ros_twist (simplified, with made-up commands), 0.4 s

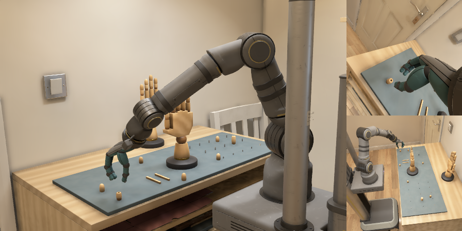R 370 352 79, 1 0 -100, 97 23 0, 28, tips 13 19 104, 20 60 106, 6 60 106. Base. Camera -518 925 474, 73 -65 -21, -67 -75 -3

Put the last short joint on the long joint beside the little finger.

twist: {linear: {x: -0.003, y: 0.007, z: -0.023}, angular: {x: -0.01, y: 0.00, z: 0.02}}
gripper: {position: 0.028}
thumb: {thumb_x: 0.000, thumb_y: 0.000, thumb_z: 0.000}
index: {index_x: 0.000, index_y: 0.000, index_z: 0.000}
middle: {middle_x: 0.000, middle_y: 0.000, middle_z: 0.000}
cmd_vel: {linear: {x: 0.000, y: 0.000}, angular: {z: 0.000}}
